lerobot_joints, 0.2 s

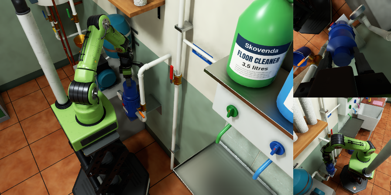R joints -44 52 -22 111 -18 18 -113, 350 201 301, 0 0 -100, 51 86 0, 54. Torso joints 305. Camera -140 -805 1371, 35 57 -74, 83 -56 -5
{"j1.pos": -44.0, "j2.pos": 52.5, "j3.pos": -21.6, "j4.pos": 110.9, "j5.pos": -17.8, "j6.pos": 17.7, "j7.pos": -113.2, "grip.pos": 58, "t1.pos": 304.9}

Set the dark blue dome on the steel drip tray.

{"j1.pos": -42.2, "j2.pos": 51.9, "j3.pos": -18.6, "j4.pos": 110.8, "j5.pos": -15.2, "j6.pos": 18.2, "j7.pos": -89.4, "grip.pos": 58, "t1.pos": 304.9}
